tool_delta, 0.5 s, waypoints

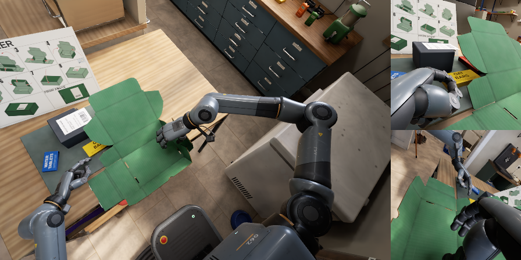R 44 707 262, -1 100 -3, -96 -2 -28, 40, tips 16 19 123, 26 75 124, 6 75 125, -15 76 121. L -256 814 143, 62 68 39, 45 9 -89, 0, tips 35 -77 94, 30 -110 121, 6 -40 64, -13 -38 59. Base. Camera 1645, 18 89 41, 98 -20 0

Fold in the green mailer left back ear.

R511538607517502482500t500500500i500500500m500500499r500500500 L499487506500506494500t500499501i500501500m500500500r500500500 B500500500
